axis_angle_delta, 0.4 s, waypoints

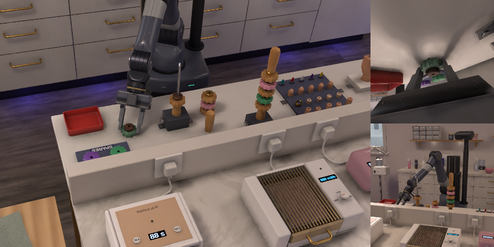R 582 -233 19, 59 -26 -77, 40 92 -1, 51. Camera 1756 -375 1138, -71 20 -68, 21 97 7

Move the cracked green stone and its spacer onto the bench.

position: 0.0 0.0 -0.1; gripper: 6.1
